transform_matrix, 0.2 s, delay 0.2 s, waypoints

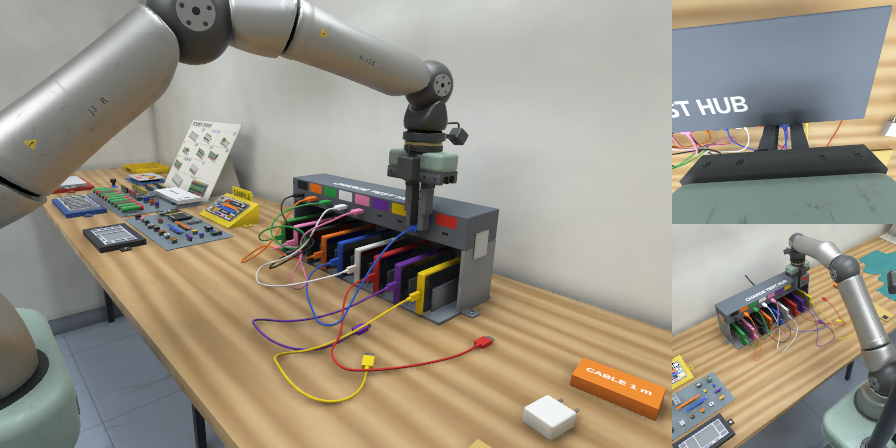R 657 -154 147, -3 0 -100, 0 -100 0, 15. Base. Camera 89 -596 344, 63 73 -28, 76 -65 1
matrix: 1.000 -0.001 -0.027 0.657 -0.001 -1.000 0.001 -0.154 -0.027 -0.001 -1.000 0.147; gripper: 0.015
base: 0.000 0.000 0.000

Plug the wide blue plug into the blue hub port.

matrix: 1.000 0.000 0.000 0.658 0.000 -1.000 -0.003 -0.153 0.000 0.003 -1.000 0.147; gripper: 0.025
